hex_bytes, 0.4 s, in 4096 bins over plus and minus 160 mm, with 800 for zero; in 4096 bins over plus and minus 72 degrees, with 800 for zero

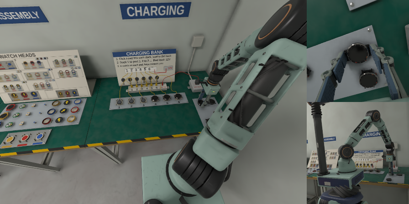R 340 624 482, 0 100 0, -3 0 100, 56. Base. Camera 651, 0 79 61, 100 0 0

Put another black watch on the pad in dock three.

9477DE61E7FF7FE882A9D800800800
